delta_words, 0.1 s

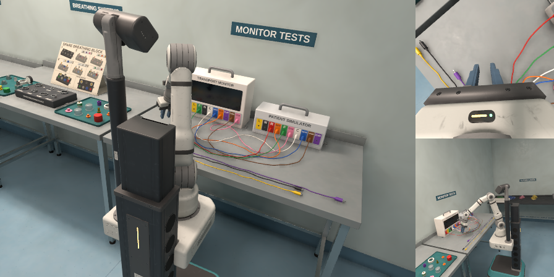R -171 639 1407, -22 91 36, 84 0 53, 25. Base. Camera 1557, 3 47 88, 100 -7 0

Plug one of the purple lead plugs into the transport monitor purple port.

R left 25 down 10 near 27 tipnear 1 ccw 10 B500500500
